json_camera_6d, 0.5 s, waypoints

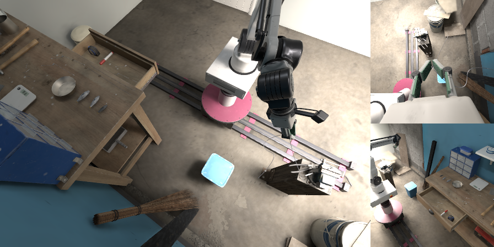R 372 39 599, 55 55 62, -48 82 -31, 5. Base. Camera 1689, -5 -38 -92
{"arm": {"position": [0.372, 0.039, 0.599], "rotation": [0.685, 0.128, -0.717, -0.478, 0.822, -0.310], "gripper": 0.005}, "base": [0.000, 0.000, 0.000]}

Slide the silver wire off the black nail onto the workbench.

{"arm": {"position": [0.372, 0.039, 0.599], "rotation": [0.685, 0.128, -0.717, -0.478, 0.822, -0.310], "gripper": 0.007}, "base": [-0.001, 0.000, -0.002]}
